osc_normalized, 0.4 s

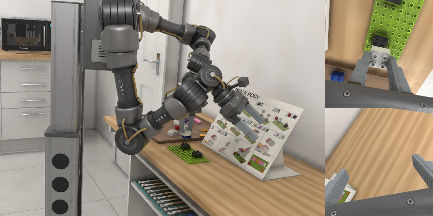R 502 -347 251, 75 -22 -63, -42 -89 -19, 110. L 363 125 94, 0 0 -100, -91 -42 0, 30. Base. Camera 112 -1443 566, 9 97 -24, 99 -7 7

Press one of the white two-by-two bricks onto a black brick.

[0.000, 0.000, 0.000, 0.000, 0.000, 0.000, -1.00, 0.013, -0.031, -0.089, -0.005, 0.001, -0.035, 1.00, 0.000, 0.000, 0.000]
